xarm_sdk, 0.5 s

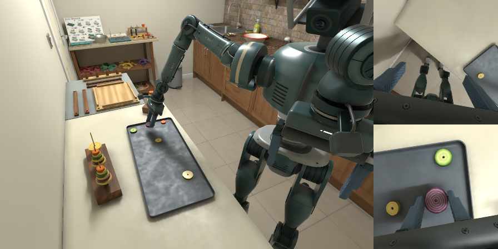R 188 -643 55, 34 -16 -93, -44 -90 0, 44. L 474 81 404, 0 0 -100, 0 -100 0, 110. Base. Camera 807 68 690, -65 -49 -57, -60 80 0
right.set_servo_cartesian([187.8, -643.5, 54.6, 180.0, -22.0, -25.8])
right.set_gripper_position(340)
left.set_servo_cartesian([474.0, 81.4, 403.5, 180.0, 0.0, 0.1])
left.set_gripper_position(850)
base.move(0.0, 0.0, 0.0)

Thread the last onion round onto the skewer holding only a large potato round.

right.set_servo_cartesian([284.5, -669.4, 100.8, 179.8, -21.0, -30.0])
right.set_gripper_position(326)
left.set_servo_cartesian([474.3, 81.4, 403.3, 180.0, 0.0, 0.1])
